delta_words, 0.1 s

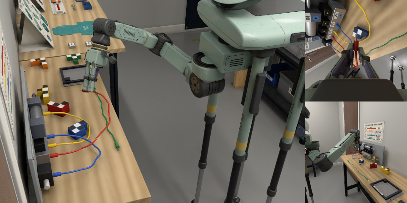R -231 791 1242, -22 83 -52, 40 56 73, 13. Base. Camera 973, 1 57 82, 100 -2 0

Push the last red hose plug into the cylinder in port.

R left 18 up 1 near 19 tipnear 4 ccw 9 tipleft 3 close 13 B500500500
